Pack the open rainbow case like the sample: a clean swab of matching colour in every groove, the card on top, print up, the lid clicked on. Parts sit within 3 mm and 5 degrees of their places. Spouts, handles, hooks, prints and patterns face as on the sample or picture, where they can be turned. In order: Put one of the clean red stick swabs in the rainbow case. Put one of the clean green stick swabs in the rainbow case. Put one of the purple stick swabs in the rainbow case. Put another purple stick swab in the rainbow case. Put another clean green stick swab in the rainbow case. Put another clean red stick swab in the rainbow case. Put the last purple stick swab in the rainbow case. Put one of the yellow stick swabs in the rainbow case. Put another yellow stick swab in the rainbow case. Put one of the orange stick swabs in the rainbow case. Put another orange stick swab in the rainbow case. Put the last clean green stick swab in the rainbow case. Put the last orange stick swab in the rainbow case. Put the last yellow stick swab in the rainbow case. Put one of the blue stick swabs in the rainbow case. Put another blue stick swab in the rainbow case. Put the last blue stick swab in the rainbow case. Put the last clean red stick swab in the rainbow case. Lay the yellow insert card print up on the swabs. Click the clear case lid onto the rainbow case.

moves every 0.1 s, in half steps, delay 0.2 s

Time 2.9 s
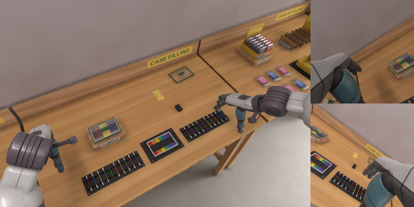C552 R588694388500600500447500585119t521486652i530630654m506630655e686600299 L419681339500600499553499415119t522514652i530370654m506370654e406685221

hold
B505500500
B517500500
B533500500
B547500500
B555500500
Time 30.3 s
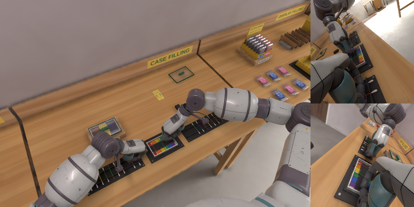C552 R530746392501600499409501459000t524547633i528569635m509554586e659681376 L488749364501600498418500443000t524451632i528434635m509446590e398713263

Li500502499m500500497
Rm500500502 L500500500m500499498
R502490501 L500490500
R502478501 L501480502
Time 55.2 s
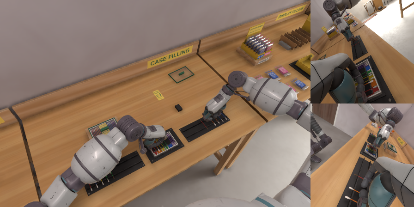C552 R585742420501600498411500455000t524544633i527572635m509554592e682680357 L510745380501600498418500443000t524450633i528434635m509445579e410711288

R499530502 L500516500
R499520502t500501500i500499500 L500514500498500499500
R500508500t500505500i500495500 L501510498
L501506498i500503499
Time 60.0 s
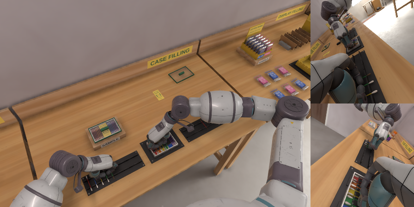C552 R513747381501600498409500457000t524550633i528566635m509554585e645681384 L454749344502600498418500443000t524452633i527431634m508446593e388708230

Rt500498500i500502500 L500504500499500502500t500498498i500501499m500500498
Rt500496500i499505500m500500503 Lm500500496
Rt500496500i499505500m500500505 Lt500496499i500502499
Rt500497500i499504500m500500506 Lt501495498i501504499m500500496
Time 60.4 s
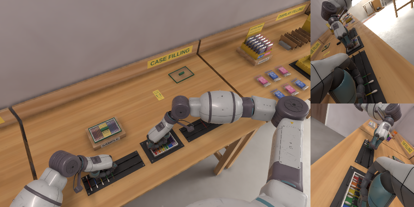C552 R513747381501600498410500457000t524549633i528567635m509554585e645681384 L454749344502600498418500443000t524451633i528434635m508446592e388708230

Rm500500505 Lt501495498m500500496
Lt501495498i501505498m500500496
Lm500500496
R500490500 L501494498m500500496
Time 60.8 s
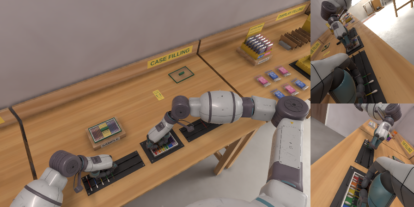C552 R513747381501600498410500457000t524545633i527572635m509554591e645681384 L454749344501600498418500443000t524450633i528434635m508446587e388708230

R502478501 L502482501m500500496
R512474508 L510478507i501503498m500500497
R527478514 L523480515t500497499i500502499m500499499
R548484527e542492479 L543486525m500500501
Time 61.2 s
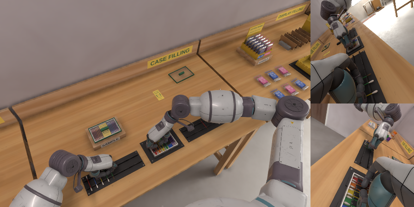C552 R513745381501600498410500457000t524545633i527572635m509554592e646680384 L454747344501600498418500443000t524450633i528434635m509445582e388707231

R567488536e552492471 L558488536m500500503
R581492544e563498464 L571494544
R587496546e561502462 L574496547
R588498549e559502461 L576498547
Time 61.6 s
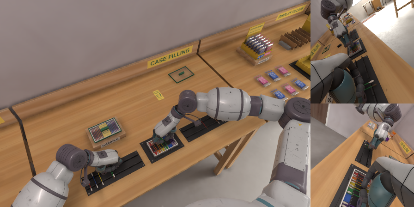C552 R522741386501600499409500458000t524545633i527572635m509554592e653679380 L462744349501600498418500443000t524449633i528434635m509445582e389707239

R588496549e552500463 L576496547e525504578
R590498549501498498500e548502464 L578500546e528504577
R588498547e544498465 L578496548e530502575
R590504547 L576502547e533508574
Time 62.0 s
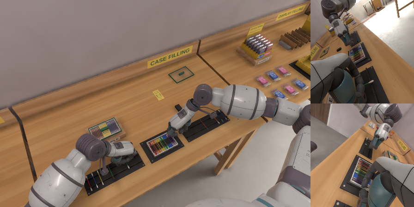C552 R540741396500600498410500457000t524545633i527572635m509554592e666679372 L478744359501600498418499443000t524449633i528434635m509445583e393710256

R588502549 L576500547e536506575
R588502549498498499500 L576502547e537506571
R588502547 L576502547e540504570
R588502547 L576502547e544504569
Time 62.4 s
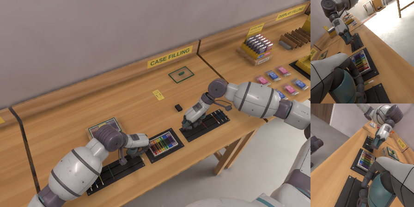C552 R559740406500600499410500457000t524545633i527572635m509554592e675679364 L494743369501600498418499443000t524449633i528434635m509445583e400710272

R587504546 L576502547e547504568
R583504545 L573502544e546502563
R576506541 L565504540e543502554
R558504531501498498500 L549504531
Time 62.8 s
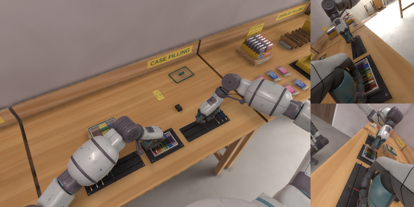C552 R577741416500600498410499456000t524545633i527572635m509554592e681679359 L509744379501600498418499443000t524449633i528434635m509445583e410711287

R538504521 L532506520
R516502509 L514504508
R503500503
hold
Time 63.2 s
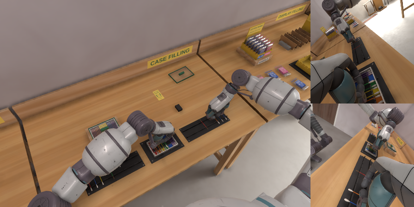C552 R590742423500600498411499455000t524545633i527572635m509554592e683679356 L520745386500600498418499443000t524449633i528434635m509445583e418711297

hold
R499514502 L500508500
R499528502 L499514502498500499500
R499528502 L499518502496498499500
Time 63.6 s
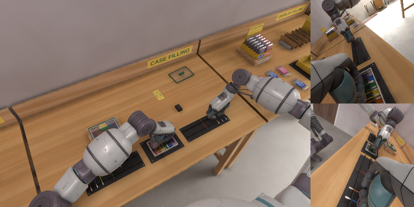C552 R590742423501600498411500455000t524545633i527572635m509554592e683679356 L521745386501600498418500443000t524449633i528434635m509445583e418711297

R502518501t500502500i500499500 L499516502
R502508501t500505500i501495500 L500512500498500499500
L498508499t501498499m500500501
Rt500504500i501495500 Lt500499500i500501500m500500501
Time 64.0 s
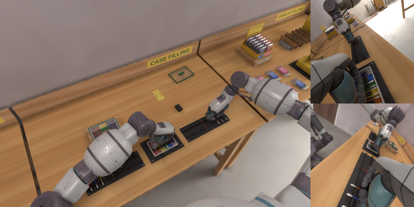C552 R590747424501600498411500455000t524545633i527572635m509554592e682680357 L521748386501600496418499442000t524449633i528434635m509445583e418713297

Rt500499500i500499500 L500502500t500501500i500499500m500500499
Rt500502499i500498499m500500499 Lm500500499
Rt500504498i500496498m500500496 Lt500502500i500498500
Rt501505498i501495498 Lt500504500i499496500m500500503
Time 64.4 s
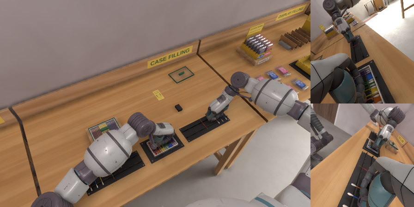C552 R590747424501600498411500455000t524550633i528567635m509554592e682680357 L521749386501600496418499443000t524450633i528434635m509445584e419714296

Rm500500496 Lt500505500i499495500m500500506
Rm500500496 Lm500500507
Rt500503499i500498499m500500496 Lm500500506
Rm500500496 Lm500500503
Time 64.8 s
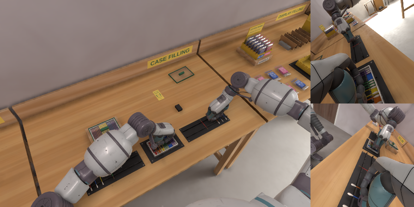C552 R590747424501600498411500455000t524550633i528566635m509554588e682680357 L521749386501600496418499443000t524453633i527430635m509446586e419714297

R500498500 L500498500m500500502
R500490500 L500488500
R496480499 L498478499m500500501
R486476492t501504498i501496498 L488476492
